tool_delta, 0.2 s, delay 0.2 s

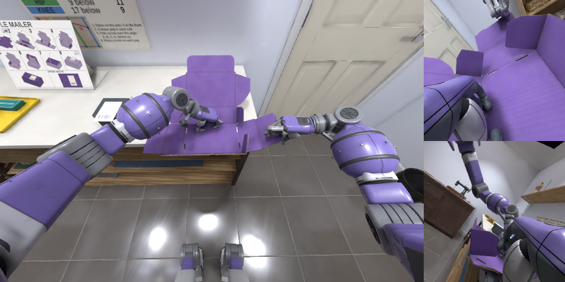R 213 429 297, -57 82 4, -82 -57 4, 27, tips 17 18 106, 16 75 107, 6 44 75, -10 40 66. L -12 494 390, 0 100 1, -95 0 -32, 21, tips 16 -21 105, 17 -71 106, 6 -44 72, -10 -40 65. Base. Head 0 56. Camera 491, 0 83 56, 100 0 0

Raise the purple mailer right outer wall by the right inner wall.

R507590482500505493499t500501500i500500500m500500500r500500500 L502502514500501500504t500501501i499496502m500500499r500500499 B500500500
